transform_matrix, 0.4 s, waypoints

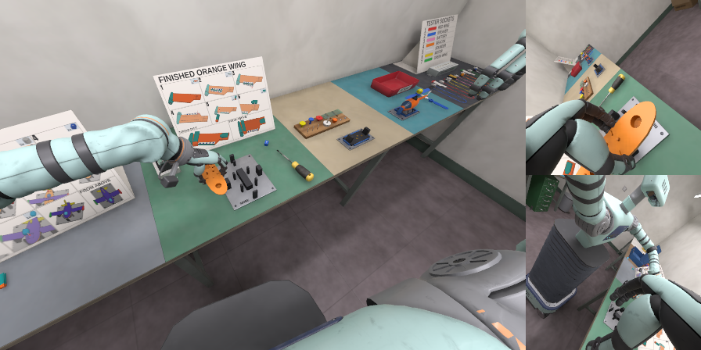R 291 -513 1228, 0 1 -100, -11 99 1, 60, tips 13 3 105, 17 75 105, 4 76 105. L 467 -19 954, 1 1 -100, -26 97 0, 40, tips 13 -14 104, 17 -66 105, 4 -66 105. Base. Head -19 46. Camera 124 -35 1378, 57 -22 -79, -33 -94 3
right matrix: -0.994 -0.108 0.000 0.291 -0.108 0.994 0.008 -0.513 -0.001 0.008 -1.000 1.228; gripper: 0.060; thumb: 0.013 0.003 0.105; index: 0.017 0.075 0.105; middle: 0.004 0.076 0.105
left matrix: -0.966 -0.258 0.005 0.467 -0.258 0.966 0.005 -0.019 -0.006 0.004 -1.000 0.954; gripper: 0.040; thumb: 0.013 -0.014 0.104; index: 0.017 -0.066 0.105; middle: 0.004 -0.066 0.105
base: 0.000 0.000 0.000
head: -0.335 0.805

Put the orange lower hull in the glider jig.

right matrix: -0.994 -0.108 -0.002 0.291 -0.108 0.994 0.006 -0.509 0.001 0.006 -1.000 1.230; thumb: 0.012 0.003 0.105
left matrix: -0.966 -0.259 0.005 0.468 -0.259 0.966 0.002 -0.016 -0.006 0.001 -1.000 0.954; gripper: 0.025; thumb: 0.015 -0.039 0.098; index: 0.017 -0.048 0.101; middle: 0.004 -0.055 0.103
base: -0.007 -0.032 -0.066
